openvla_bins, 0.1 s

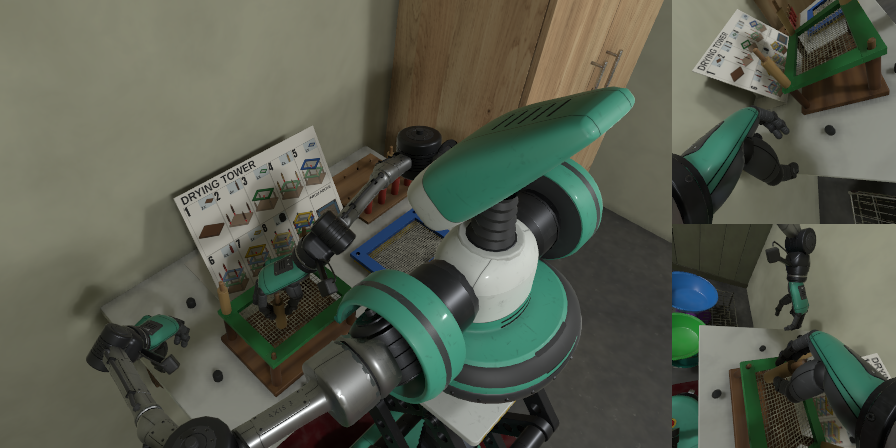R -110 169 1102, -1 71 71, -100 6 -8, 14, tips 15 32 123, 24 61 125, 6 61 125, -10 42 56, -22 41 51. L -336 267 1156, -2 66 75, -34 70 -63, 47, tips 14 -16 124, 23 -78 125, 6 -78 125, -10 -40 66, -22 -39 59. Base. Camera 1139, 2 -70 -71

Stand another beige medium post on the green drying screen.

126 136 128 128 128 126 1 128 128 128 128 128 128 128 128 128 128 128 128 128 128 128 128 128 128 128 128 128 127 128 128 128 128 128 128 128 128 128 128 128 128 128 128 128 128 128 128
